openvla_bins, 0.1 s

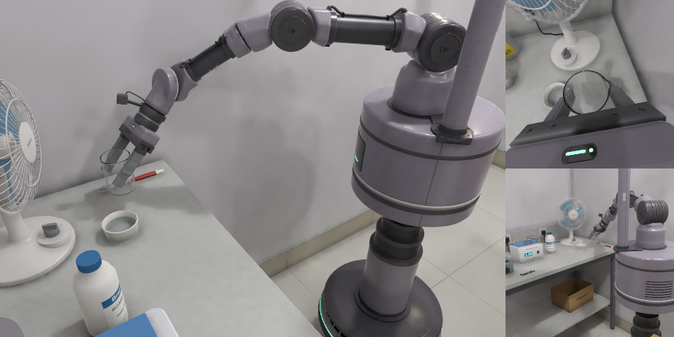R -346 14 981, -55 83 5, -59 -43 68, 73. Camera 1433, -1 -84 -54

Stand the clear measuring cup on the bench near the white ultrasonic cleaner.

135 127 128 128 127 127 128
